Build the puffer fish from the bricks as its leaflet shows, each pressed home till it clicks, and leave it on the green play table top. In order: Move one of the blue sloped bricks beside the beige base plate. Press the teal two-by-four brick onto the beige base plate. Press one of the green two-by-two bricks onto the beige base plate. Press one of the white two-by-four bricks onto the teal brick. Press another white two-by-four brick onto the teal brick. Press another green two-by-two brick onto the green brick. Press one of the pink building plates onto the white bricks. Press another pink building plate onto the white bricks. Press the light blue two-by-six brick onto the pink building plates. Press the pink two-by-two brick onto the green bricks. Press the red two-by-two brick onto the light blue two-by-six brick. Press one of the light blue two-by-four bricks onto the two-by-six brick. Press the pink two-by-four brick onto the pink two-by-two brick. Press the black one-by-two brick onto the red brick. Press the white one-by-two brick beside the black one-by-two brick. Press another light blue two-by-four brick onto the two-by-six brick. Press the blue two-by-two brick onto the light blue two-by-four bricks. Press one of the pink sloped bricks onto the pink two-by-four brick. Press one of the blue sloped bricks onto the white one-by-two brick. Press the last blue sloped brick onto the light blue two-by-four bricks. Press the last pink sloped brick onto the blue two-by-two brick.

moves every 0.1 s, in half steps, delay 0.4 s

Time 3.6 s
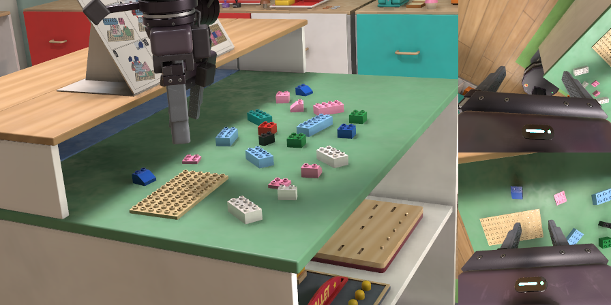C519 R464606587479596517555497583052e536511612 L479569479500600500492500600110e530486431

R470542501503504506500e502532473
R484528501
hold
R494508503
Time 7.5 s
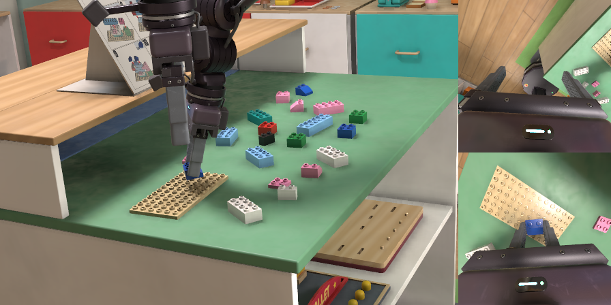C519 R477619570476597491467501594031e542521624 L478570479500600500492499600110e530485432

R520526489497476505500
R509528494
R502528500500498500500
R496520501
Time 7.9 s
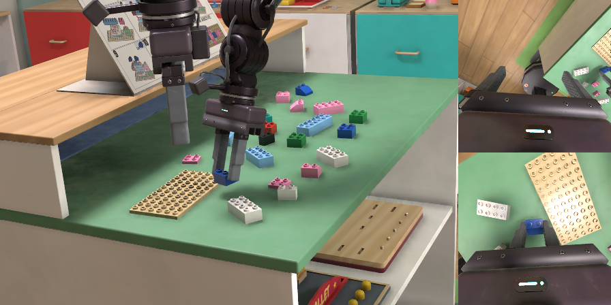C519 R491621561478594475427501568031e546520630 L479570479500600500492500600110e530485432

R496514501
hold
R498506502
hold
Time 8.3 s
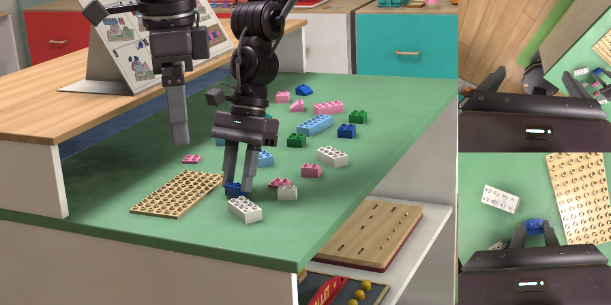C519 R493626560478594473422500562031e546523629 L478570479500600500492500600110e530485432

hold
R498506502500500500510
R498506502500500500504
hold
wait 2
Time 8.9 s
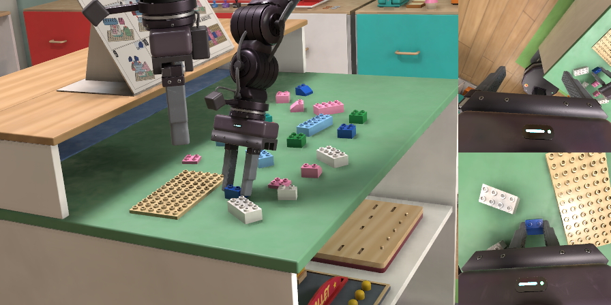C519 R492626560478594473422500562031e546523629 L479570479500600500492500600110e530485432

hold
R498504500500500500511
hold
hold
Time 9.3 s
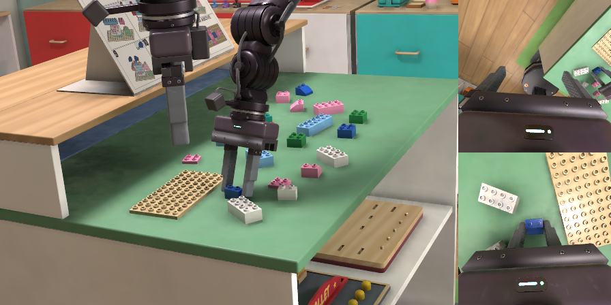C519 R493627560478594473422500562035e546524629 L479570479500600500492500600110e530485432

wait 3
R498496502
R498486502
R497472505500502498500
R499456506500504498500
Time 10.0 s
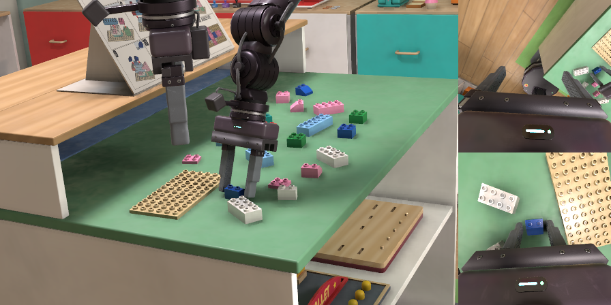C519 R493627560478594473422500562046e546524629 L478570479500600500492500600110e530485432

R501452520499510496506
R503456542499518492500e523468531
R507472566498530488500e533472539
R508492588497542484500e540484544
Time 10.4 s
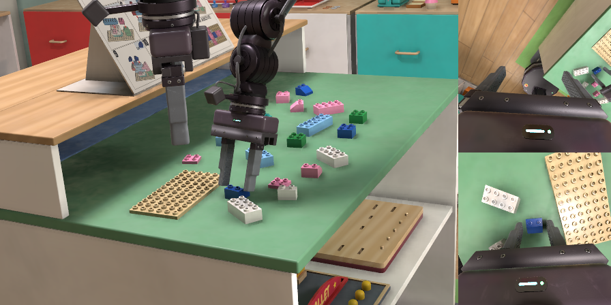C519 R493620561478594473423501564046e547520631 L478570479500600500492500600110e530485432

R510504602497550480500
R509506608497552480500
R511510608499554482500
R511510608499556482500
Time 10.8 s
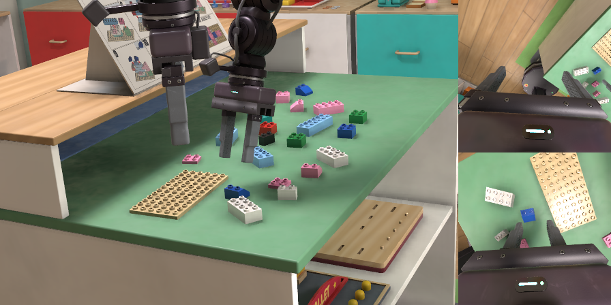C519 R494613572480595476436506576050e553515639 L479570479500600500492500600110e530485432

R511510606499556484500e542496532
R511510608501556484500e540492524
R511510606501556484500
R511510608502556486500
